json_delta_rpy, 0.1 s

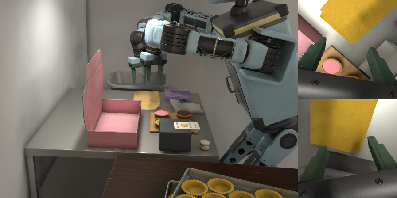R 503 -167 81, -7 0 -100, 90 44 -6, 66. L 455 4 139, 7 -1 -100, -84 -54 -5, 68. Base. Camera 460 1450 580, 0 -94 -35, -100 -1 3

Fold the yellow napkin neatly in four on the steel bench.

{"right": {"position": {"x": 2.9, "y": 5.9, "z": 1.9}, "rotation": {"roll": 0.3, "pitch": 0.6, "yaw": 3.7}}, "left": {"position": {"x": -3.7, "y": -5.5, "z": -3.0}, "rotation": {"roll": -0.4, "pitch": -0.3, "yaw": 3.9}, "grip": 0.59}}
